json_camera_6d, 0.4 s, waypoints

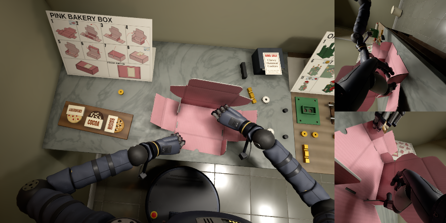R 242 8 913, -1 -37 93, -94 -33 -14, 12, tips 17 28 106, 18 66 107, 6 44 74, -10 40 66, -21 39 60. L 27 120 889, 15 -32 94, -98 -15 11, 20, tips 15 -29 124, 23 -64 126, 6 -64 125, -10 -40 66, -22 -39 60. Base. Camera 947, 1 -26 -97
{"right": {"position": [0.242, 0.008, 0.913], "rotation": [-0.354, 0.870, 0.342, -0.935, -0.327, -0.136], "gripper": 0.012, "thumb": [0.017, 0.028, 0.106], "index": [0.018, 0.066, 0.107], "middle": [0.006, 0.044, 0.074], "ring": [-0.010, 0.040, 0.066], "little": [-0.021, 0.039, 0.060]}, "left": {"position": [0.027, 0.120, 0.889], "rotation": [-0.108, 0.936, 0.334, -0.982, -0.152, 0.108], "gripper": 0.020, "thumb": [0.015, -0.029, 0.124], "index": [0.023, -0.064, 0.126], "middle": [0.006, -0.064, 0.125], "ring": [-0.010, -0.040, 0.066], "little": [-0.022, -0.039, 0.060]}, "base": [0.000, 0.000, 0.000]}

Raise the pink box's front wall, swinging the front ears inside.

{"right": {"position": [0.243, 0.007, 0.917], "rotation": [-0.354, 0.872, 0.337, -0.935, -0.326, -0.140], "gripper": 0.013, "thumb": [0.019, 0.027, 0.108], "index": [0.017, 0.066, 0.107], "middle": [0.006, 0.044, 0.074], "ring": [-0.010, 0.040, 0.066], "little": [-0.022, 0.039, 0.060]}, "left": {"position": [0.027, 0.119, 0.889], "rotation": [-0.108, 0.936, 0.334, -0.983, -0.152, 0.108], "gripper": 0.009, "thumb": [0.015, -0.033, 0.124], "index": [0.023, -0.057, 0.126], "middle": [0.006, -0.059, 0.125], "ring": [-0.010, -0.040, 0.066], "little": [-0.021, -0.039, 0.060]}, "base": [0.000, 0.000, 0.000]}
